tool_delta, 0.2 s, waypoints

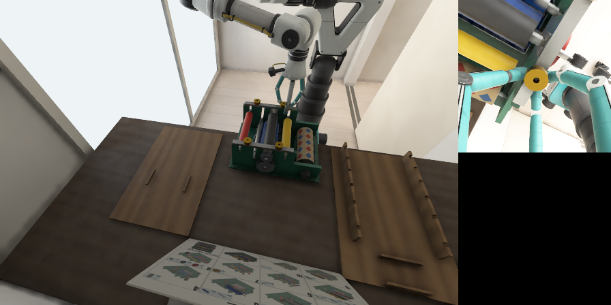R 199 529 639, -1 100 -2, 23 2 97, 6, tips 0 -14 199, 4 5 198, -5 5 198. Base. Camera 644, -3 77 63, 100 4 0

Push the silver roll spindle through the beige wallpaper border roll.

R500500499500500499566t500545477i453470464m546471466 B500500500
